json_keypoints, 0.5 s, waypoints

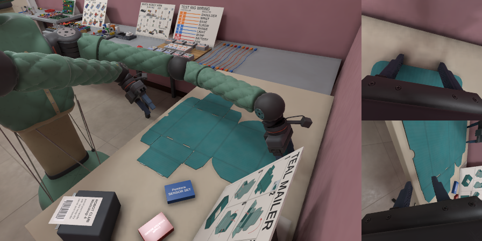R 540 329 55, 73 11 -67, 66 11 74, 45. L 1090 478 15, 47 8 -88, 16 -99 0, 79. Base. Camera 1189 -94 586, -57 53 -62, 71 70 -6
{"right": {"points": [451.8, 315.7, 135.8, 518.2, 325.5, 31.2, 561.3, 332.5, 79.3]}, "left": {"points": [1033.9, 468.8, 120.9, 1098.0, 428.8, 15.3, 1082.1, 527.0, 15.3]}, "base": [0.0, 0.0, 0.000]}

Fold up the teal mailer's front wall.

{"right": {"points": [458.2, 314.1, 89.6, 524.5, 323.9, -15.1, 567.6, 330.8, 33.0]}, "left": {"points": [1027.6, 464.8, 121.1, 1091.6, 424.5, 15.4, 1075.6, 522.9, 15.2]}, "base": [0.0, -0.1, 0.000]}
